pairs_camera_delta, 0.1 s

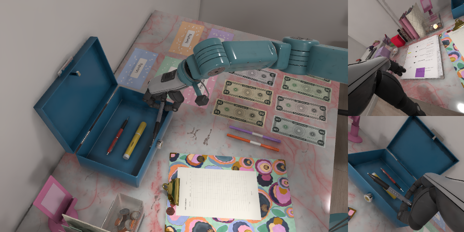R -32 -19 909, -4 62 79, -97 -21 11, 3, tips 17 33 107, 19 58 108, 6 44 65. L 318 286 618, -4 59 80, 90 -33 29, 96, tips 15 12 123, 21 -106 124, 4 -106 125. Camera 815, 4 -59 -80

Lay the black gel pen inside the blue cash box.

R: position x=-45 y=-13 z=+12 rotation rx=-1.2 ry=+3.0 rz=+5.3 grip=-3 thumb thumb_x=+0 thumb_y=+3 thumb_z=-1 index index_x=+1 index_y=-4 index_z=-2 middle middle_x=+0 middle_y=+0 middle_z=+0 | L: position x=+0 y=+0 z=+0 rotation rx=+0.0 ry=+0.0 rz=+0.0
